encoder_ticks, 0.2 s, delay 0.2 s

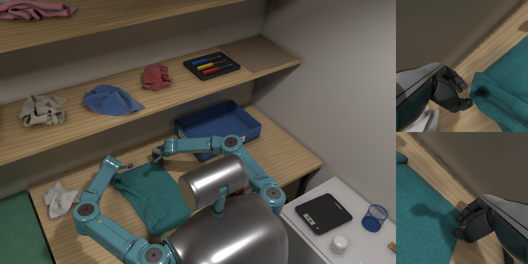R joints 105 14 -107 65 65 -56 64, 700 -79 15, 1 0 -100, 100 0 1, 17, tips 16 31 124, 21 63 125, 4 63 125. L joints 101 29 -94 72 61 -61 55, 701 177 41, 0 0 -100, -100 -4 0, 27, tips 15 -26 124, 21 -67 125, 4 -68 125. Torso joints 207. Base. Camera -444 472 1311, 63 -43 -65, -53 -84 4
3244,2203,836,2786,2789,1415,2777,17,16,31,124,21,63,125,4,63,125,3201,2374,984,2872,2741,1350,2668,27,15,-26,124,21,-67,125,4,-68,125,207,0,0,2048

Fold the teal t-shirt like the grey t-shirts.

3241,2202,834,2784,2789,1416,2777,20,16,30,124,21,64,125,4,63,125,3215,2381,997,2870,2771,1343,2619,27,15,-26,124,21,-68,125,4,-68,125,207,0,0,2048
